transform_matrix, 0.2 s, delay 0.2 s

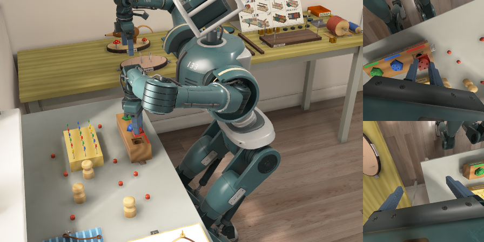R 243 -409 239, 0 0 -100, 0 100 0, 110. L 323 46 126, 0 0 -100, 55 83 0, 27. Base. Camera 588 1346 970, -26 -81 -53, -95 33 -2
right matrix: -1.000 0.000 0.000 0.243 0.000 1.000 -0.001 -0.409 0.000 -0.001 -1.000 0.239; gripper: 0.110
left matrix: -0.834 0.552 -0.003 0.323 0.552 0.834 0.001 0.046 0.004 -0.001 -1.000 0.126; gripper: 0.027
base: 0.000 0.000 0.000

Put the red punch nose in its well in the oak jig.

right matrix: -1.000 0.000 0.000 0.243 0.000 1.000 0.000 -0.409 0.000 0.000 -1.000 0.239
left matrix: -0.802 0.597 -0.004 0.325 0.597 0.802 0.003 0.031 0.005 0.000 -1.000 0.104; gripper: 0.000
